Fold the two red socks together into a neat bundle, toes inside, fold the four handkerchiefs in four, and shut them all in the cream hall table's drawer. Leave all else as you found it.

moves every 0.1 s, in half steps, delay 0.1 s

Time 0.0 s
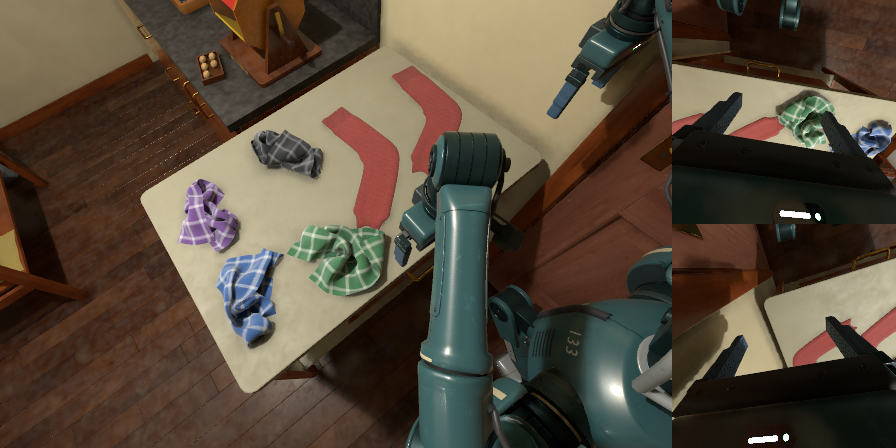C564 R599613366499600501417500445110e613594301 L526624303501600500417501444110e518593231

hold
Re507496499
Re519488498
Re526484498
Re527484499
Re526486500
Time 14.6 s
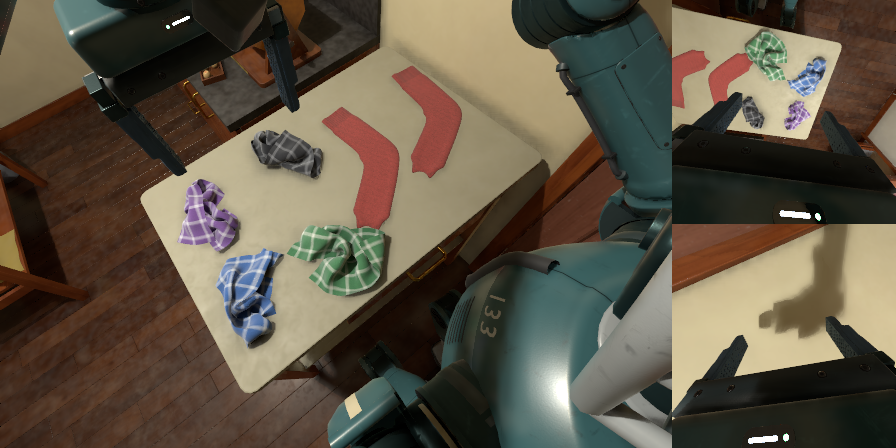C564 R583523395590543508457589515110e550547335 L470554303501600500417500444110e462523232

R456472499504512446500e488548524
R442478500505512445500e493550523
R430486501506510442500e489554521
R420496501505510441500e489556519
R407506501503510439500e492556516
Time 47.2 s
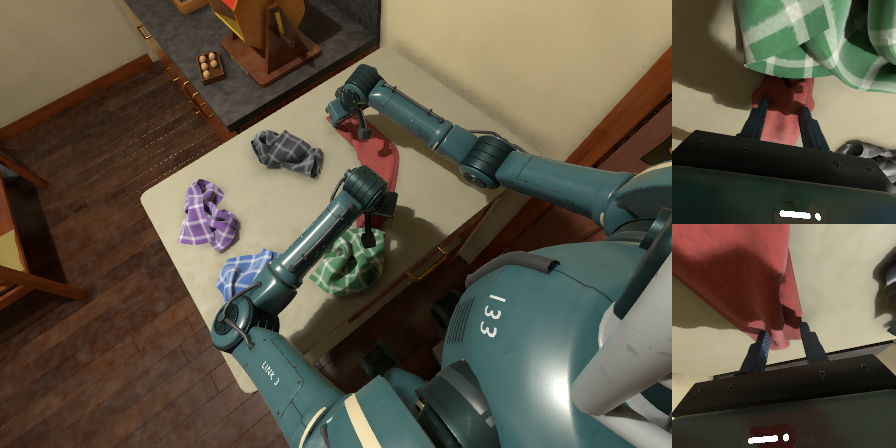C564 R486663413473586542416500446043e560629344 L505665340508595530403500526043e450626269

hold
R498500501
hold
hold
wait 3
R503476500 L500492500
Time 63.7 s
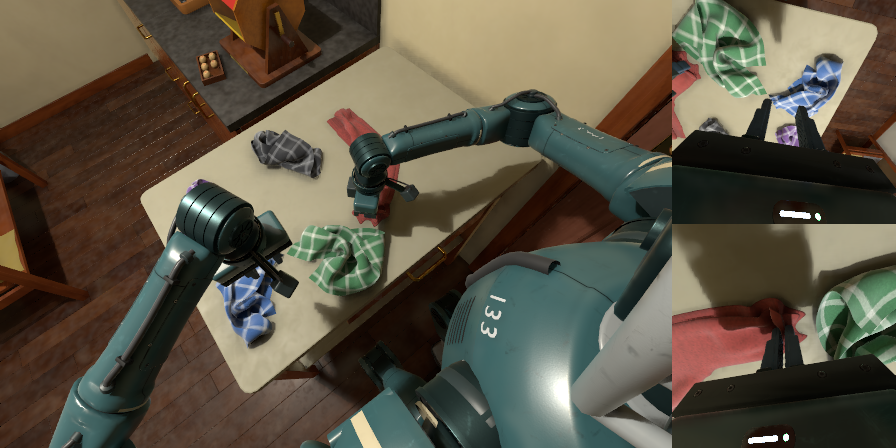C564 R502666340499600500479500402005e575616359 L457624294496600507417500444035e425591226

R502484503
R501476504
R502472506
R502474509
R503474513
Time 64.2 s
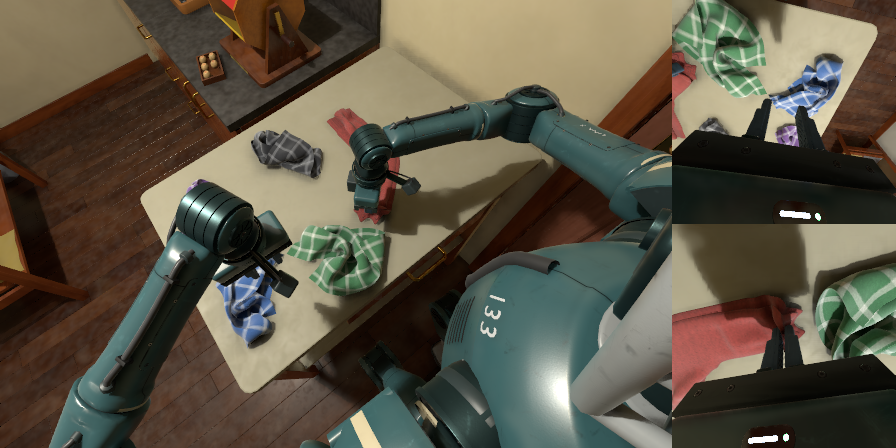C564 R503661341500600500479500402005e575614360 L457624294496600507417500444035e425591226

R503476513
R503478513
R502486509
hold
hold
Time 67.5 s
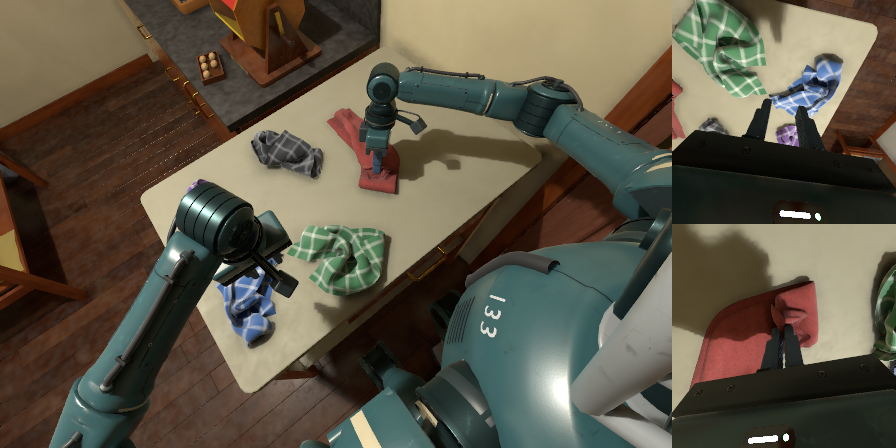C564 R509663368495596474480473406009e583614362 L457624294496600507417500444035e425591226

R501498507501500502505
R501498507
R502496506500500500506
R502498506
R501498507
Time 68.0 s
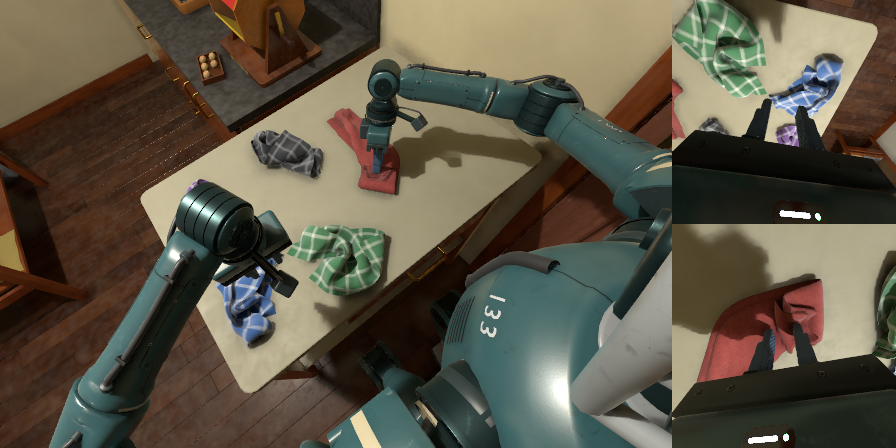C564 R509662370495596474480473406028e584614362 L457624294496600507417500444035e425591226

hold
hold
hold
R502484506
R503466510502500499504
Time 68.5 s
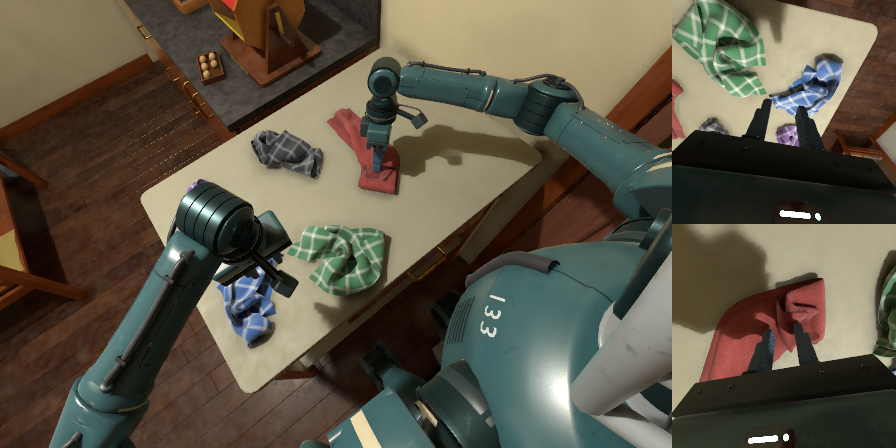C564 R509661371495596474480473406028e583613362 L457624294496600507417500444035e425591226

R503460508504500499500
R502464496509500498503e506476508
R500468487516500498500
R500468480520500497503
R502470476522500496500
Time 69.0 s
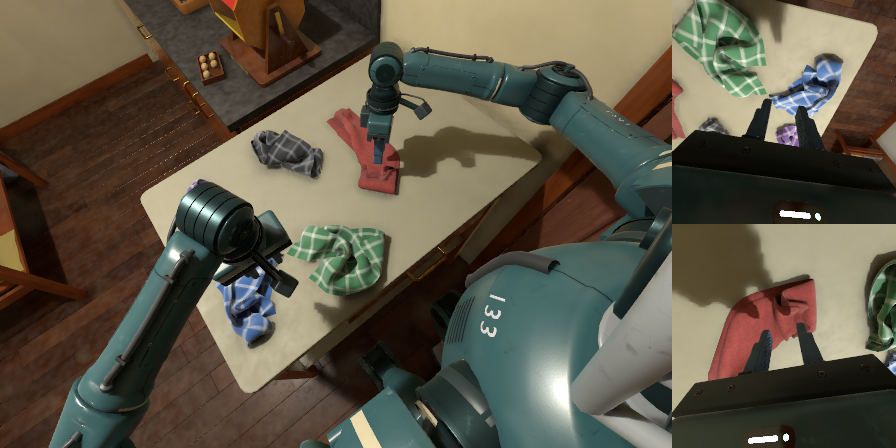C564 R510652370496598483479482404038e584608364 L457624294496600507417500444035e425591226

R500470474521500494500
R499474473519500495500
R497478470516500498504
R499492466509500498500
R498504461
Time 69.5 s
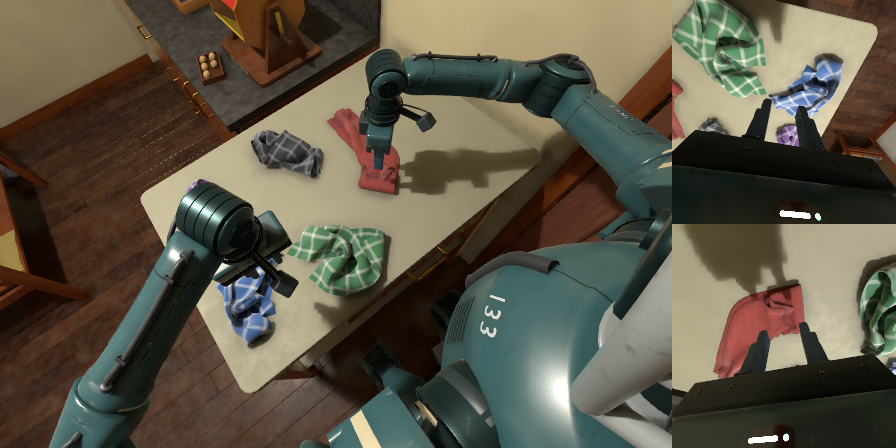C564 R510645363499600500479500402042e584604365 L457624294496600507417500444035e425591226

R496512460
R495512458499500498503
R497512457
R496510460
R499506476
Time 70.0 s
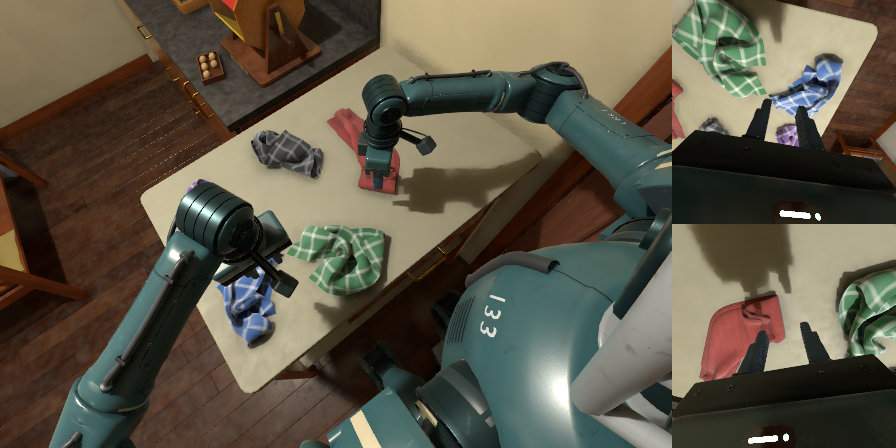C564 R509648352500600501479501402045e581607364 L457624294496600507417500444035e425591226

hold
R500500500
hold
R500502503
R499510508
R499520516498498501497
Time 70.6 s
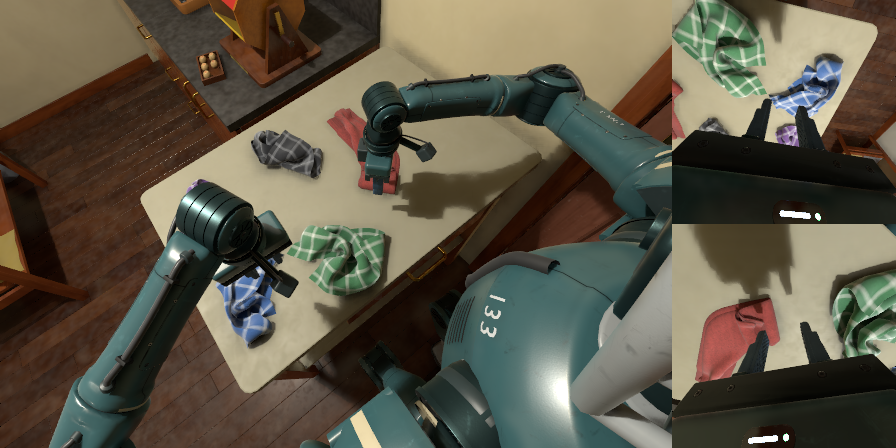C564 R509648350500600501479501402045e581607363 L457624294496600507417500444035e425591226

R500526520
R500526520500498500500
R500526520500498500500
R499526518
R500526520500498500500
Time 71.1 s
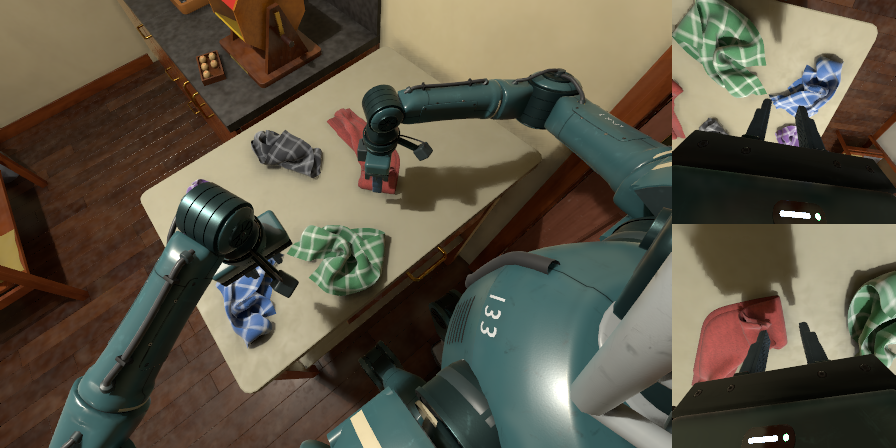C564 R508655355500600500481500402042e582610363 L457624294496600507417500444035e425591226

R499524518501496502497
R499514511
hold
hold
hold
hold
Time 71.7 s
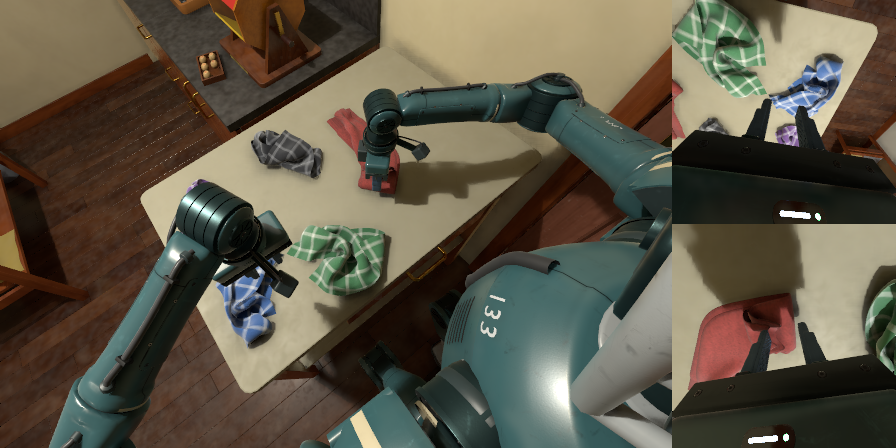C564 R508659358499600500482500402039e583611363 L457624294496600507417500444035e425591226

R500502500
R500508500
R500512500
R500512500
R500512500
R500512500
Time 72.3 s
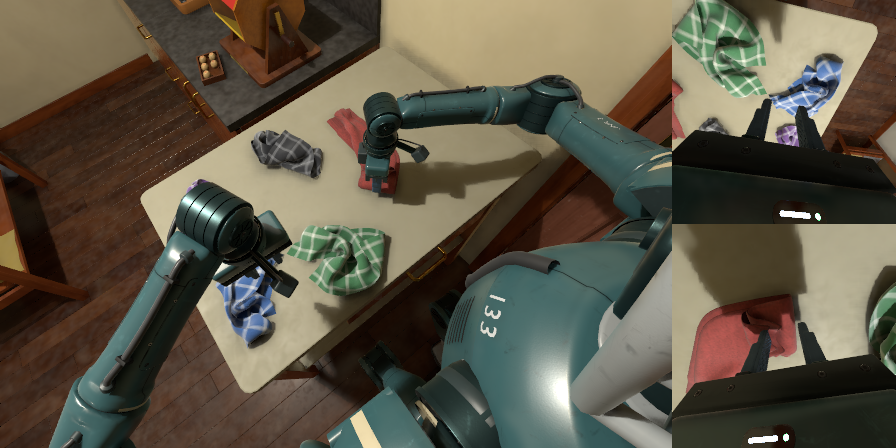C564 R508662358499600500482500402039e583612362 L457624294496600507417500444035e425591226

R500510500
R500510500
R500512500
R500514500
R500500500
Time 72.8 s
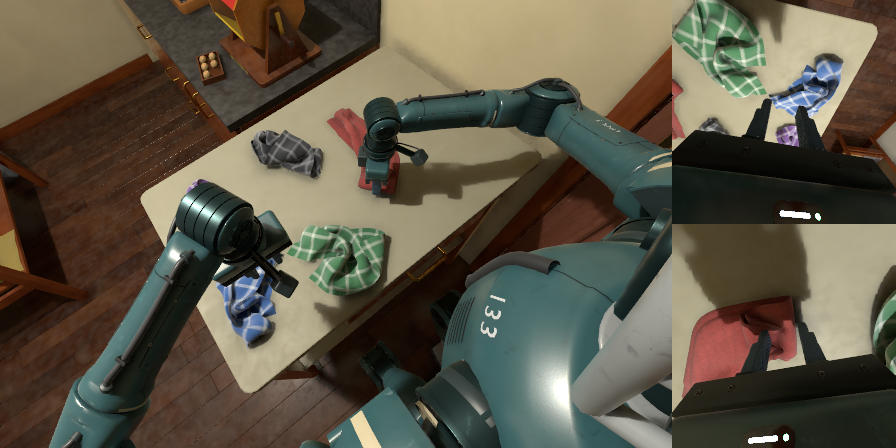C564 R508664358499600500482500402039e583614362 L457624294496600507417500444035e425591226

hold
hold
hold
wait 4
R500504500
R500506500
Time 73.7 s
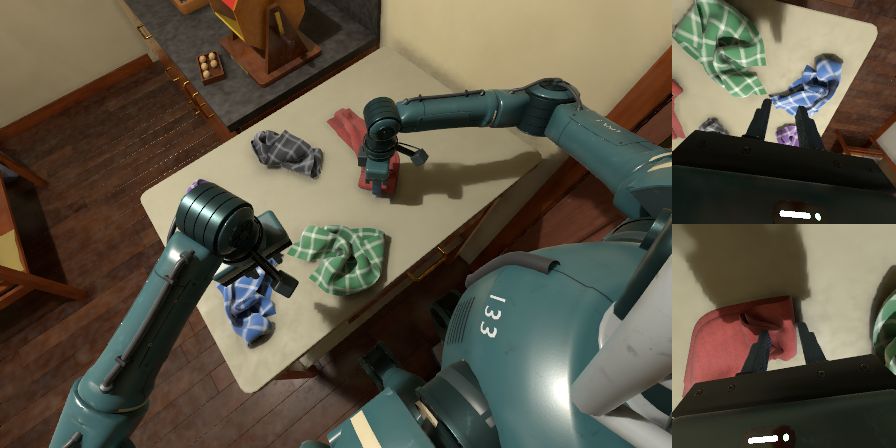C564 R508664358499600500482500402039e583614362 L457624294496600507417500444035e425591226

R500506500497500500496
R500506500
R501506502500500500493
R501506502500500500500
R501508502500500500496
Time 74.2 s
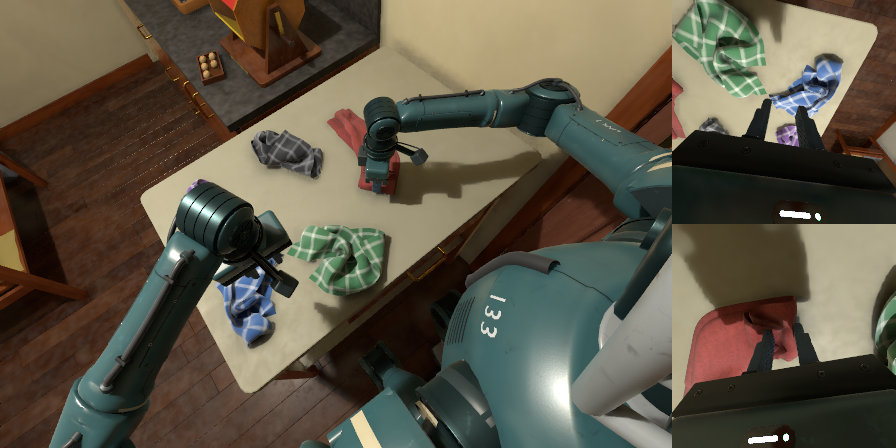C564 R508664359499600500482500402028e583614362 L457624294496600507417500444035e425591226

hold
R501506502497500500494
hold
R501508502497500500494
R501508502
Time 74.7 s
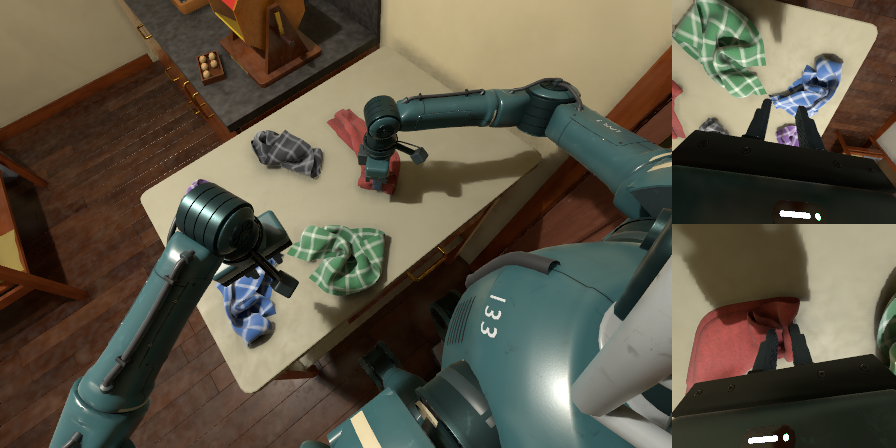C564 R509664359499600500482500402015e584614362 L457624294496600507417500444035e425591226

R501508502500500500496
R502506503
R502506503499500498497
R501508504
hold
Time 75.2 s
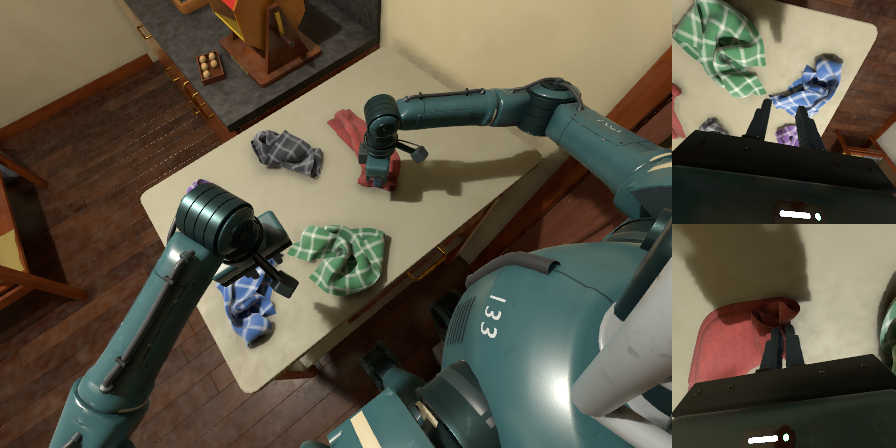C564 R509664360500600500482500402007e584613362 L457624294496600507417500444035e425591226

R502508503498500501500
R501508504
R501508504500500500500
hold
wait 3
R502494506500498500500
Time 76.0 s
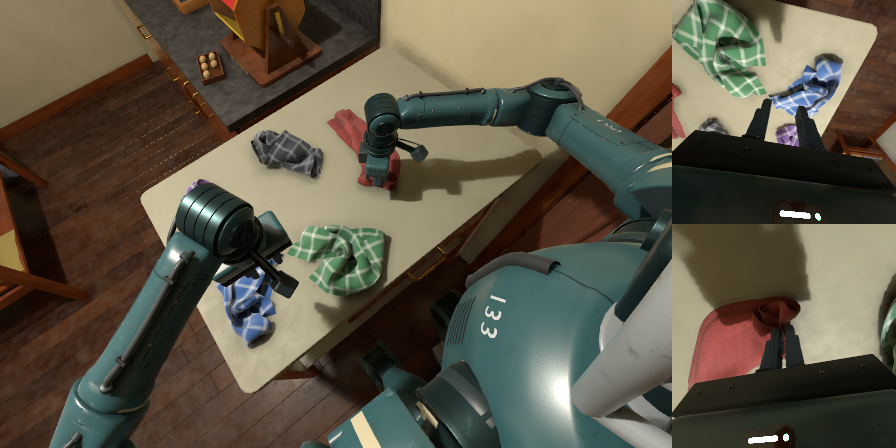C564 R509664361499600500482500402007e584614362 L457624293496600507417500444035e425591226

R503482508499496498500
R502474509500496497500
R502470509502496499500
R503472513500492500500
R502476519500488500500
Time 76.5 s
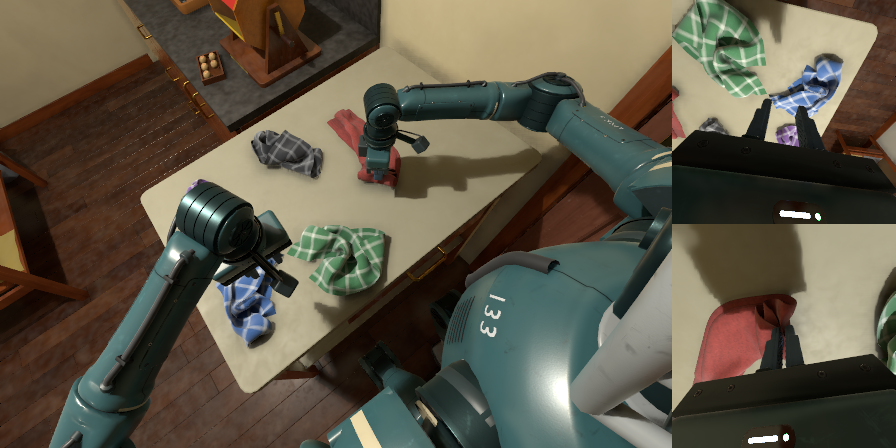C564 R509659362500600500485500401006e584611363 L457624294496600507417500444035e425591226

R502478522500486500500
R502478522500486500500
R502478522500486500500
R502480522500486500500
R500484523500484500500
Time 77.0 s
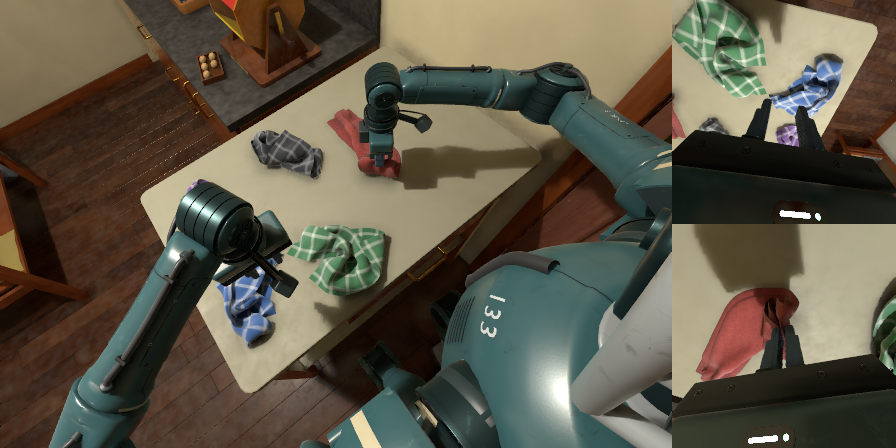C564 R510653368500600500498500400006e584607364 L457624294496600507417500444035e425590226

R498486527500482500500
R496488528500482500500
R496490528500480500500
R496492528501480502500
R495492529501480502500
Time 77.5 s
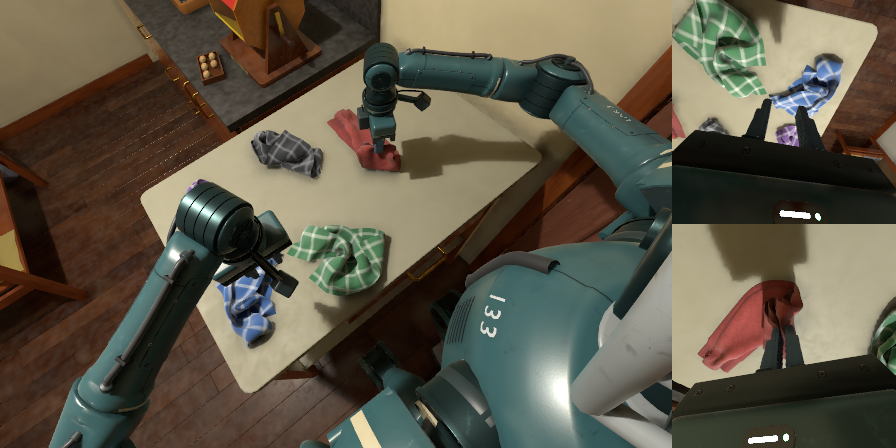C564 R509649375501600499514499401006e582604364 L457624294496600507417500444035e425591226

R495496529502482499500
R494500528502482499500
R492506526500480500500
R490510526500480500500
R488512524501480502500
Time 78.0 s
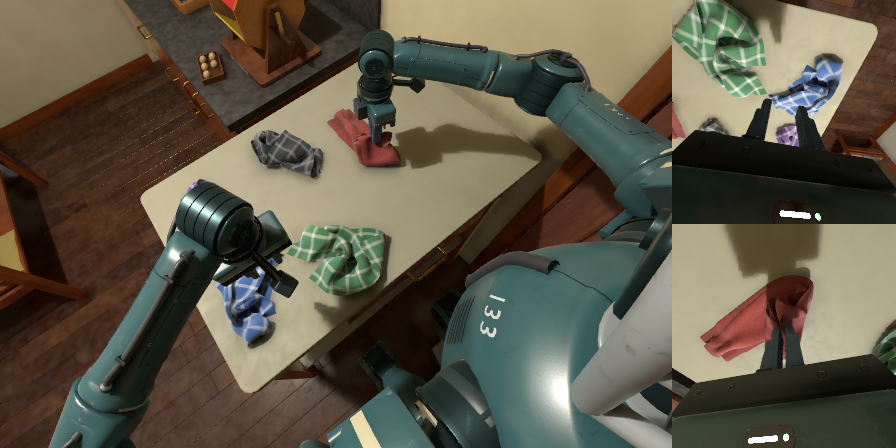C564 R508649383501600500532500405006e579602364 L457624294496600507417500444035e425591226

R490512526501482502500
R490512526500482500500
R488514524500482500500
R490518520500486500500
R491522517500490500500
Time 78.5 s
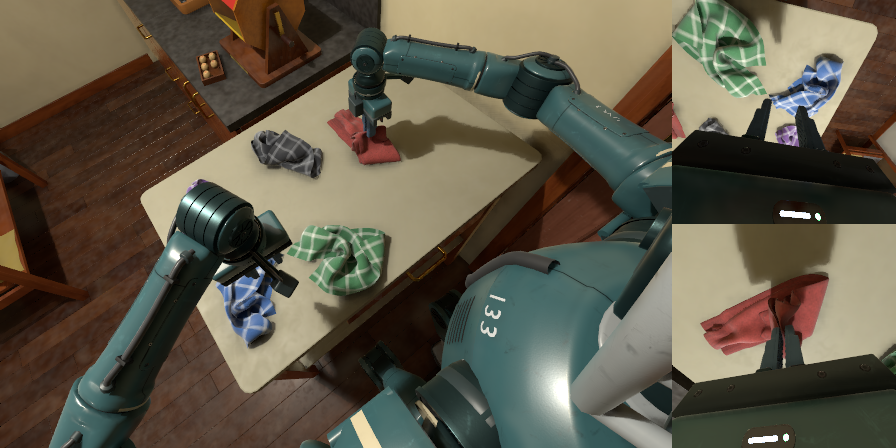C564 R505652390500600500548500412006e574602363 L457624294496600507417500444035e425591226

R491524517501492502500
R491526517501492502500
R492526516502492499500
R493524513502494499500
R496514508500496500500
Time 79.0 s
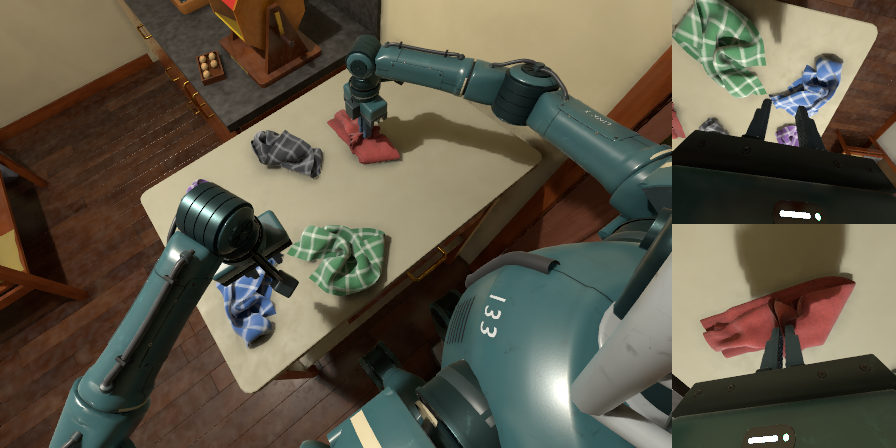C564 R502658394500600500555500417006e569604361 L457624294495600507417500444035e425591226

hold
R498500501
hold
hold
R500500500500500500505
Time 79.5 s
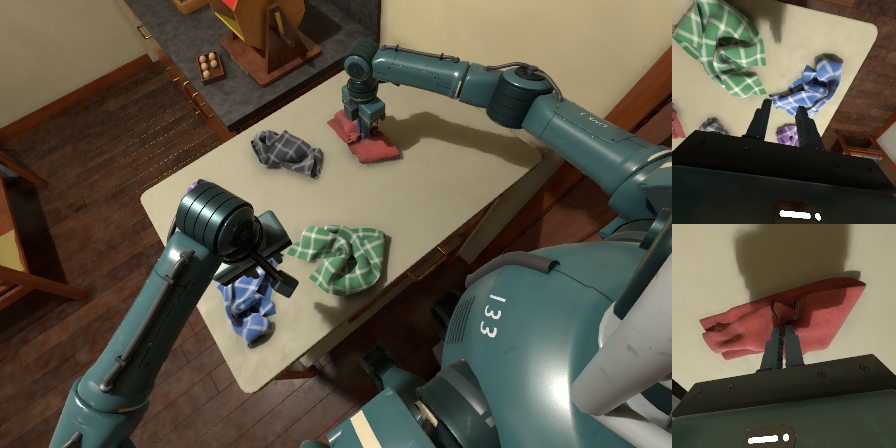C564 R502660395501600500557500418006e567604360 L457624294496600507417500444035e425591226

R498500501500500500512
hold
R498498501500500500506
R500498503
R500498503500500500507
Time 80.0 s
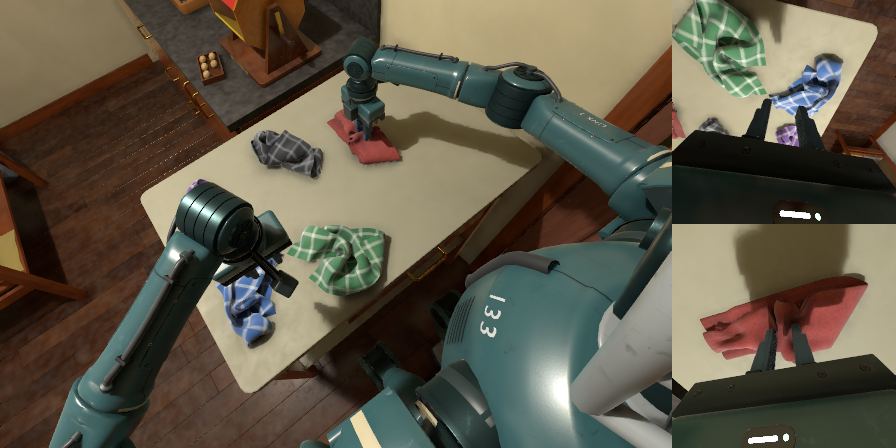C564 R501660396501600500557500418024e567604360 L457624294496600507417500444035e425591226

hold
R498498501
R498500501
hold
hold
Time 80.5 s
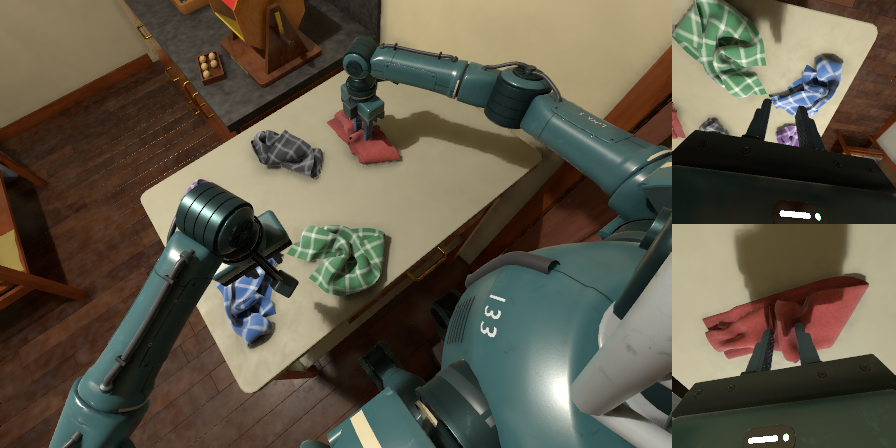C564 R501660396501600500557500418031e566603359 L457624294496600507417500444035e425591226

R500500500500500500497
R500496500500500500496
R500482500
R500466500500500500503
R503460498500502500500
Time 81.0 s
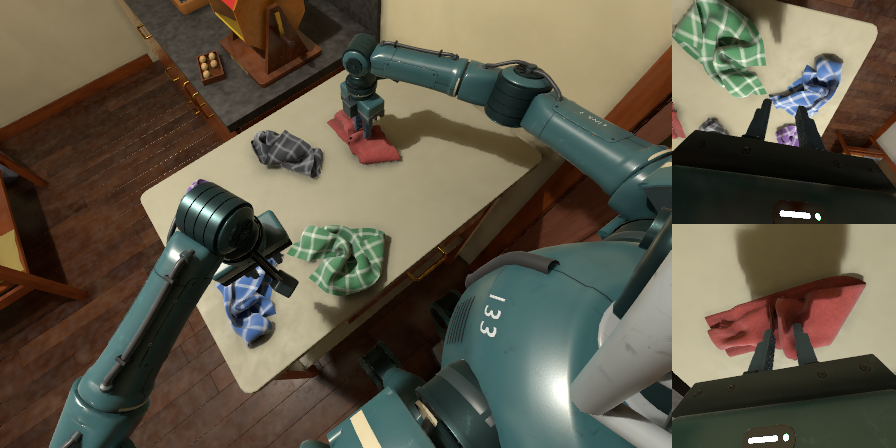C564 R501657396501600500557500418027e566603359 L457624294496600507417500444035e425591226

R506462495500508500504
R515472486500518500500e530488512
R523480477500526500500
R529486472500530500500
R528488471500532500504
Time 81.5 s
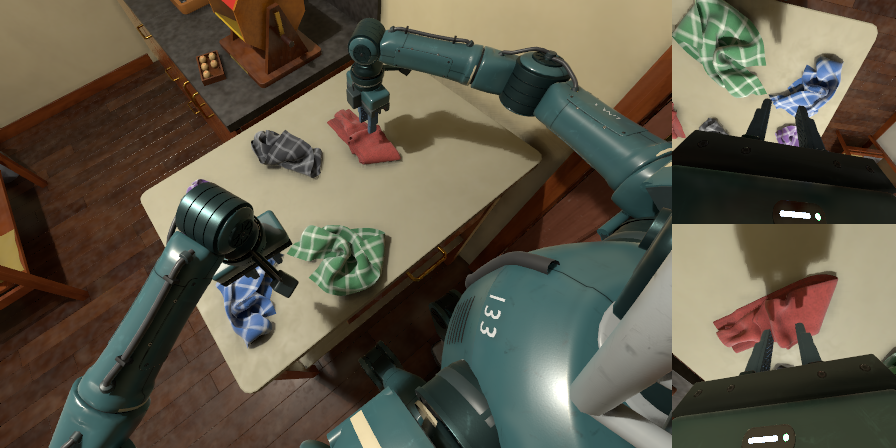C564 R505649392500600501544500410032e572600362 L457624294496600507417500444035e425591226

R526486472500532500500
R528484474498532501500
R528486474497532500500
R526486472499532498504
R526484472500532500500
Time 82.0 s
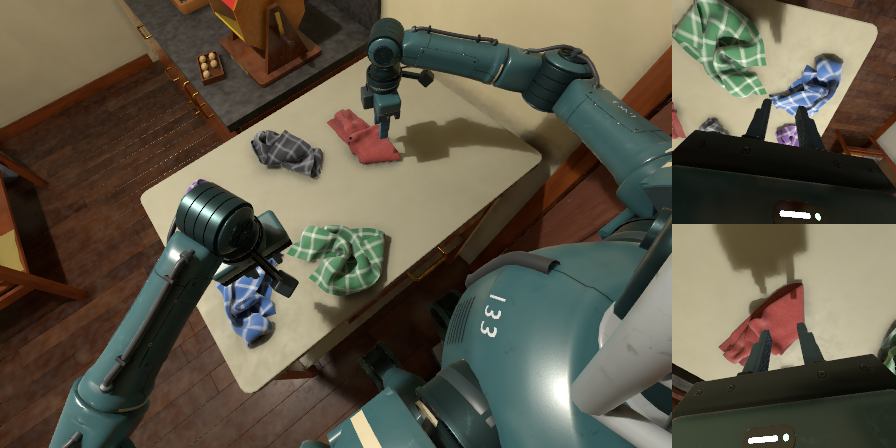C564 R512645385500600500515500401040e583601365 L457624294496600507417500444035e425591226

R526486475500530500500
R516492485500518500500
hold
hold
hold
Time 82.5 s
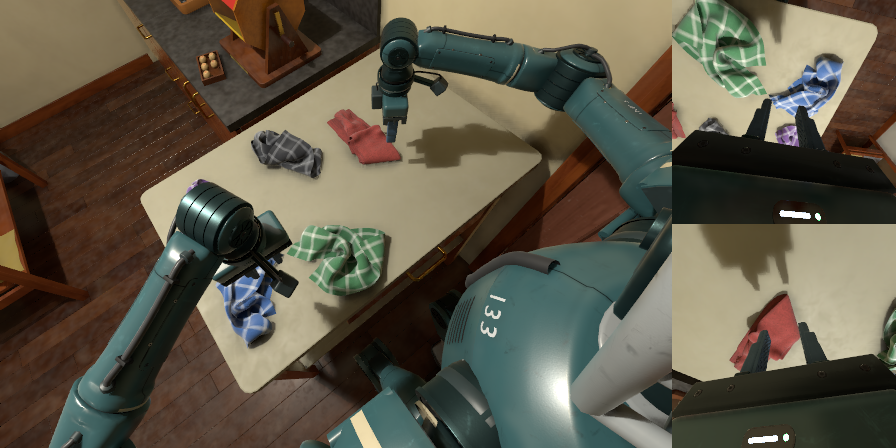C564 R516643381500600501498501400040e589602366 L457624294496600507417500444035e425591226

hold
B500504500
B499511500
B498519500
B498526500
B498530500
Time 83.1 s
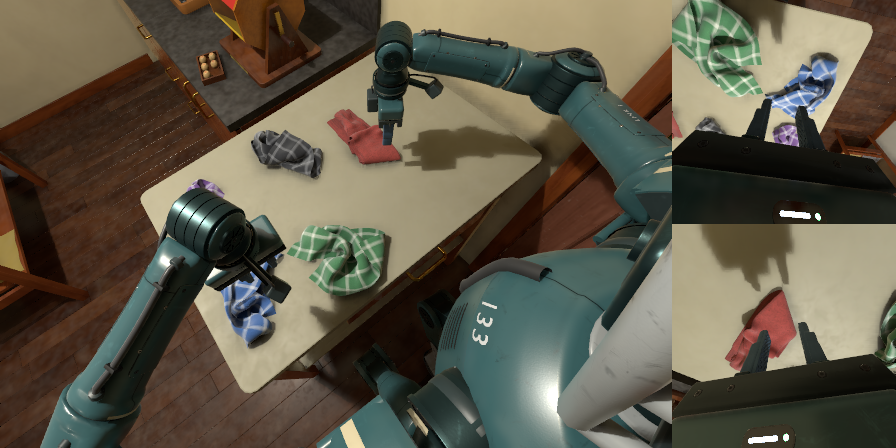C564 R513643378500600501498501400040e586602363 L454624291495600507417500444035e422591223

B498532500
B497531500
B497528500
B498524500
B499517500
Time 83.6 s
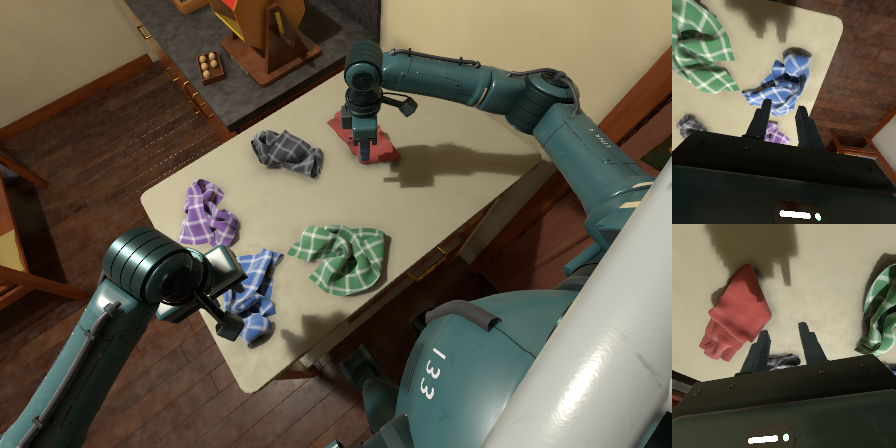C564 R500643367500600501498501400040e573602353 L441624281496600507417500444035e409591213

B500510500
hold
hold
hold
hold
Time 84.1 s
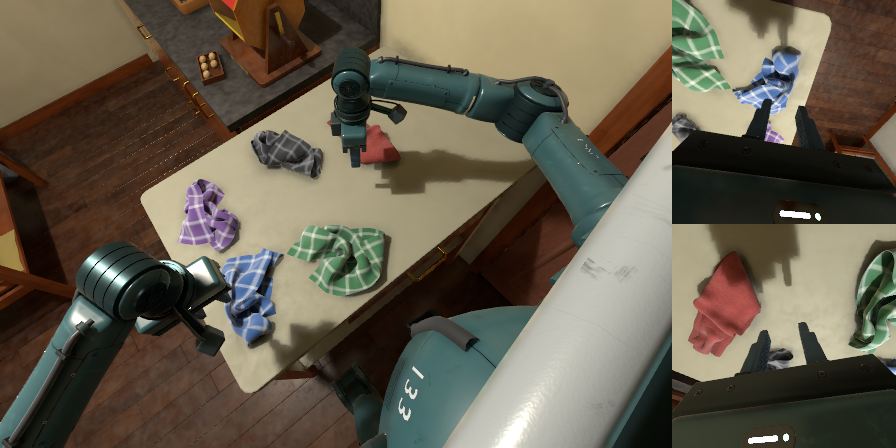C564 R496643365500600501498501400040e568602350 L437624278496600507417500444035e405591210

hold
R506504511500514500500
R513508523500528500500
R515508529500534500500
R514508527500534500500
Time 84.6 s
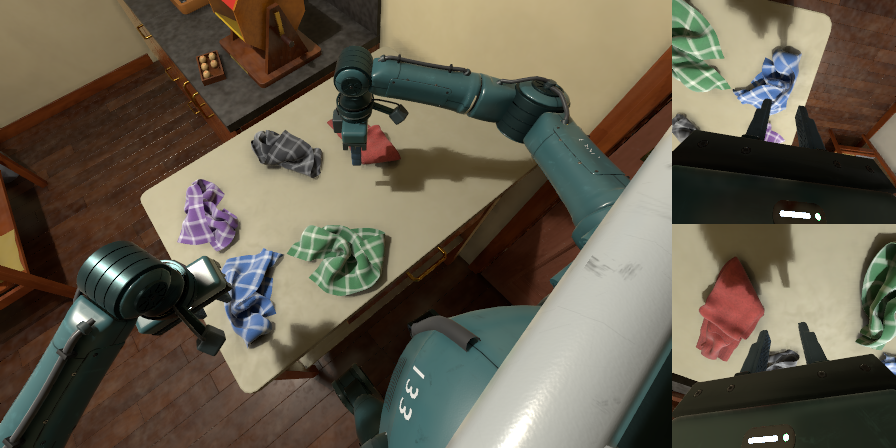C564 R497644367500600501488501401040e569602350 L437624278496600507417500444035e405591210

R515508526500534500500
R516508528500534500500
R516508528500534500500
R514510527500532500500
R512510526500532500500
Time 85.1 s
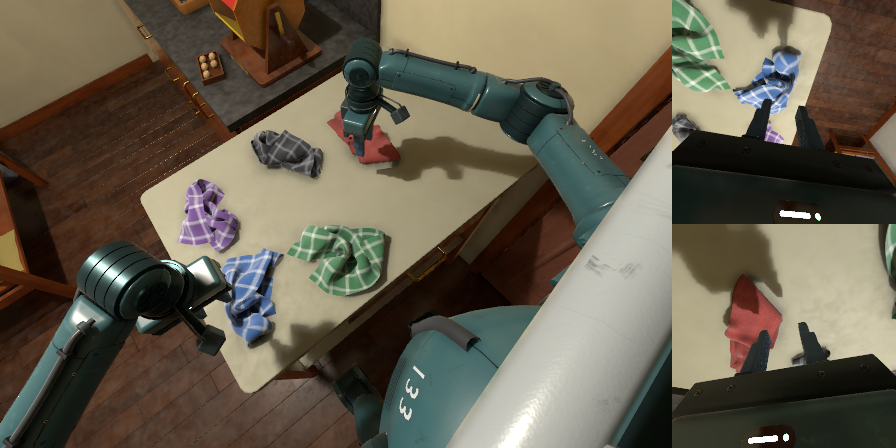C564 R501646374500600501457500410040e571603350 L437624278496600507417500444035e405591210

R515508526500534500500
R515508526500534500500
R514510527500532500500
R512520526500530500500
R512532521500528500500
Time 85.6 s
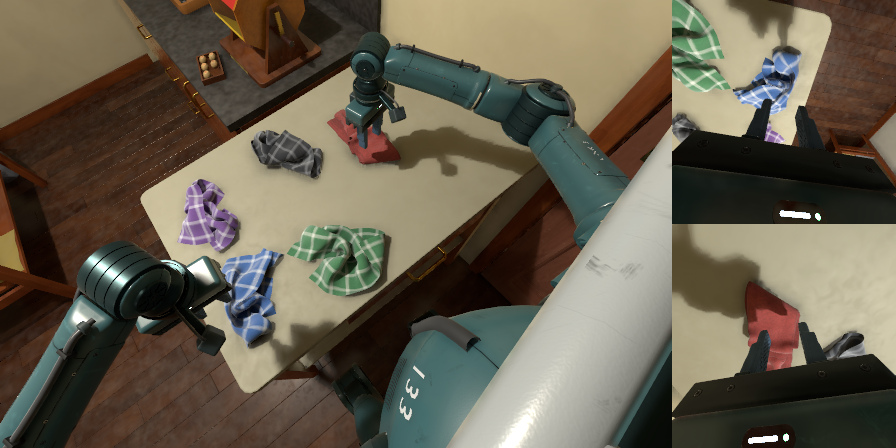C564 R505649382500600500432500427040e572605350 L437624278496600507417500444035e405591210

R510540520500528500500
R508540517500524500500
R505524509500514500500
R502508503
hold
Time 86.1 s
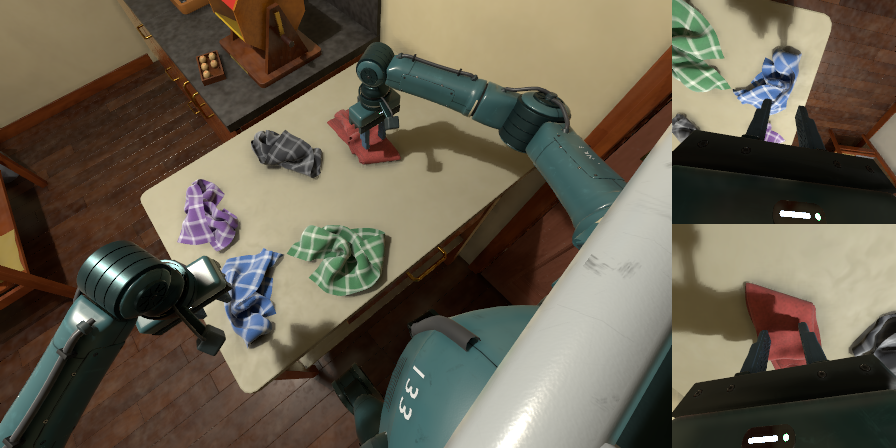C564 R508657386500600500417500444040e572608349 L437624278496600507417500444035e405591210

hold
R500504500
R500508500e501496502
R500510500
R500510500
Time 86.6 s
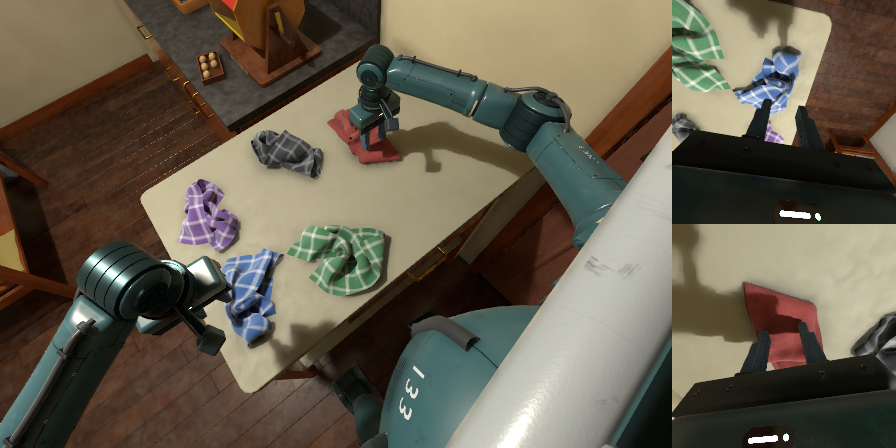C564 R508658387500600500417500444040e573608349 L437624278496600507417500444035e405591210

R499512498
R500512500
R500512500
R500512500
R500512500
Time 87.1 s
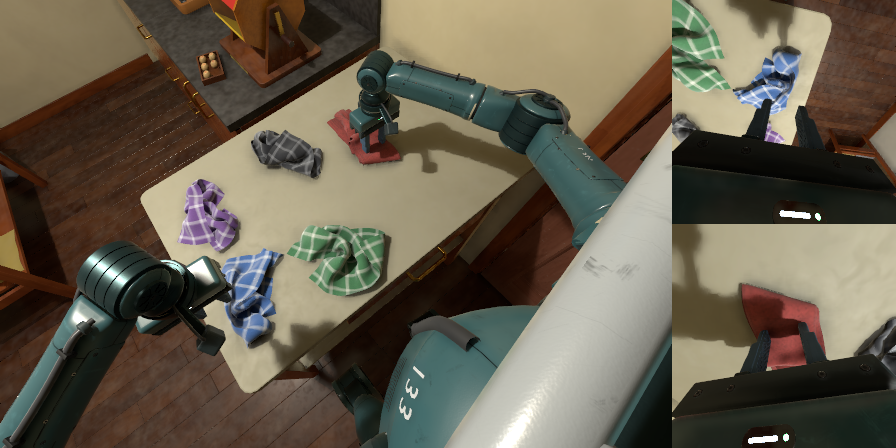C564 R508662386500600500417500444040e572609349 L437624278496600507417500444035e405591210

R500512500
R500512500
R500512500
R500500500
R500498500500500500503
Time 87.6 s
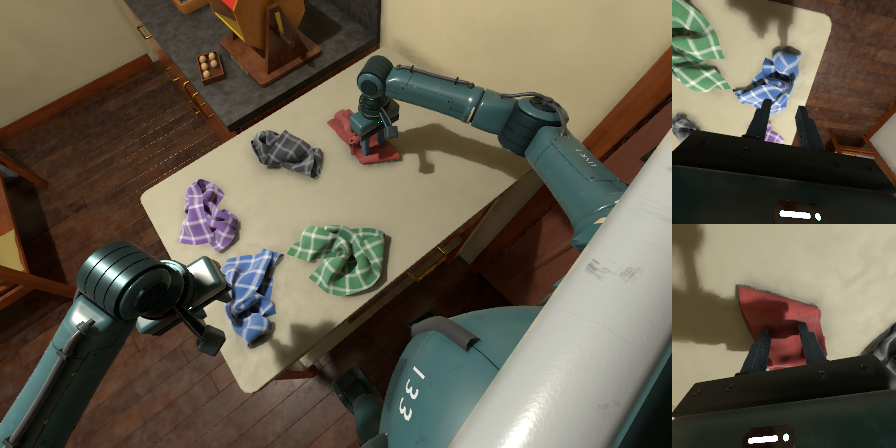C564 R508664386500600500417500444040e572610348 L437624278496600507417500444035e405591210

hold
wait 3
R500502500500500500497
R508502497500496500500
R521502491499486498490
R529502488499480498500
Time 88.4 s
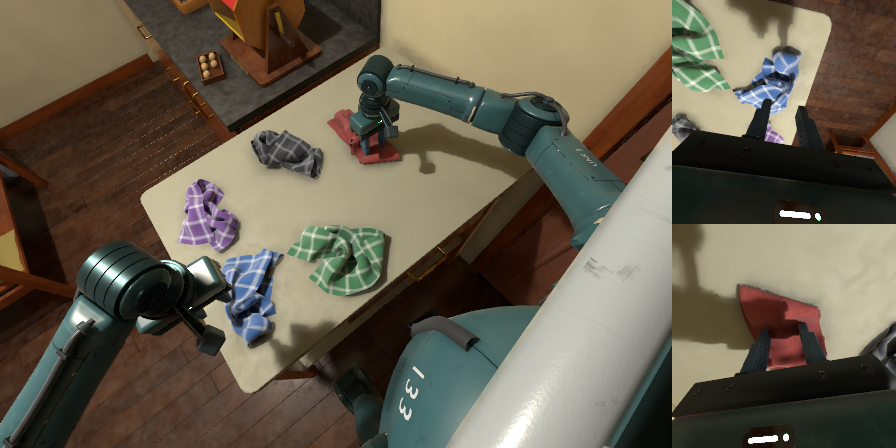C564 R508663386500600500418500443040e573610348 L437624278496600507417500444035e405591210

R530502487500480500510
R529502488500480500500
R530502489499480498500
R530502489499482498500
R532502493500486500500
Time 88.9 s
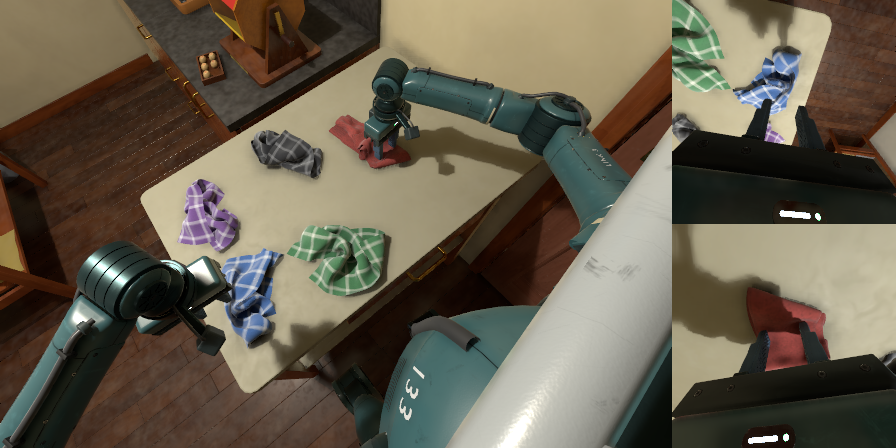C564 R516664383501600500430501429043e582610348 L437624278496600507417500444035e405591210

R531502494498486501500
R531502494498486501500
R531502494500486500500
R532502495500486500500
R532502495499486498500
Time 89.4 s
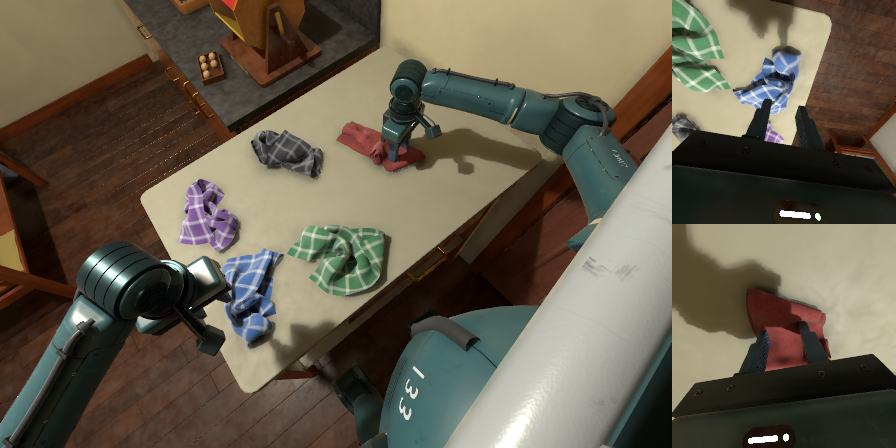C564 R524664381500600500440500420043e591610347 L437624278496600507417500444035e405591210

R532502495499486498500
R532502495500486500500
R531502494500486500500
R531502494500486500500
R532502495500486500500
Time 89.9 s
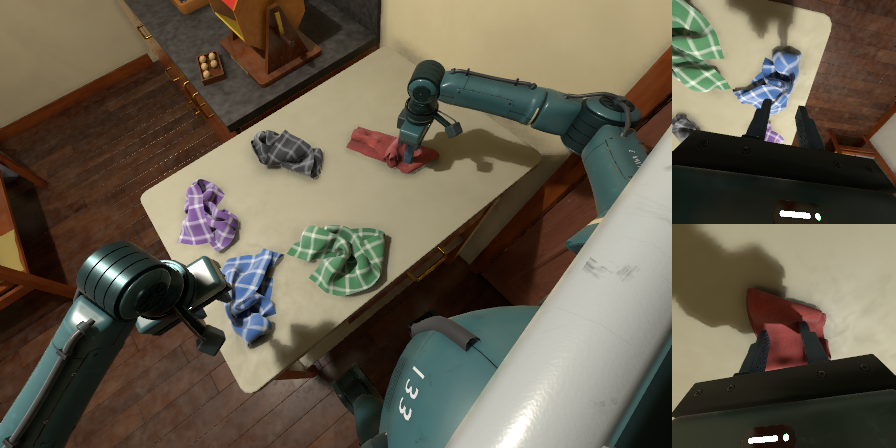C564 R533664380500600500452500412043e599609346 L437624278496600507417500444035e405591210

R532502495500486500500
R531502494500486500500
R522502496499488498500
hold
hold
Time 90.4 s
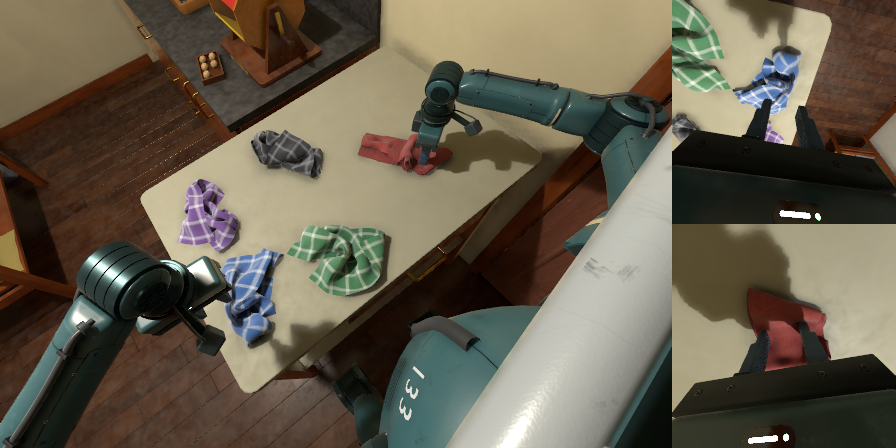C564 R540664378500600500463500407043e606608343 L437624278496600507417500444035e405591210

R500502500
hold
R508502504500494500500
R519502508500486500500
R525502513501480502500
